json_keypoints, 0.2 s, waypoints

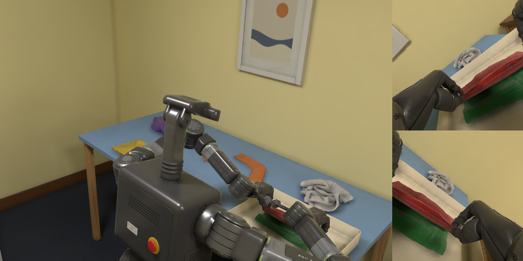R 516 -244 862, 33 0 -94, 94 -1 33, 0, tips 15 36 124, 21 51 126, 5 50 126, -13 47 122, -27 49 109. L 519 -40 862, 34 0 -94, -94 1 -34, 1, tips 15 -37 125, 21 -54 127, 4 -53 127, -13 -47 122, -28 -49 109. Base. Camera -583 -713 1721, 65 64 -40, 71 -70 3
{"right": {"points": [477.0, -243.6, 975.1, 507.0, -244.0, 858.4, 525.8, -244.3, 865.0], "thumb": [14.6, 36.0, 124.1], "index": [21.2, 50.5, 125.7], "middle": [5.5, 50.0, 126.1], "ring": [-12.7, 47.1, 121.9], "little": [-27.2, 49.0, 109.5]}, "left": {"points": [478.5, -39.7, 974.8, 508.9, -39.5, 858.2, 529.0, -39.6, 865.4], "thumb": [15.2, -37.4, 124.6], "index": [21.3, -54.2, 126.7], "middle": [4.0, -53.4, 127.0], "ring": [-12.6, -47.0, 121.7], "little": [-27.6, -48.6, 109.3]}, "base": [0.0, 0.0, 0.000]}

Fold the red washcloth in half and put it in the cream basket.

{"right": {"points": [469.0, -244.0, 956.7, 493.9, -244.2, 838.9, 513.0, -244.5, 844.7], "thumb": [18.3, 66.4, 110.0], "index": [19.2, 31.3, 116.9], "middle": [5.1, 40.4, 120.8], "ring": [-12.7, 47.2, 121.8], "little": [-27.5, 49.5, 109.4]}, "left": {"points": [466.7, -38.9, 955.1, 496.9, -39.1, 838.6, 515.8, -39.2, 845.2], "thumb": [19.0, -70.1, 108.9], "index": [18.5, -31.5, 117.0], "middle": [4.9, -40.6, 120.2], "ring": [-12.6, -47.7, 121.7], "little": [-27.8, -49.4, 109.3]}, "base": [0.0, -0.8, 0.000]}
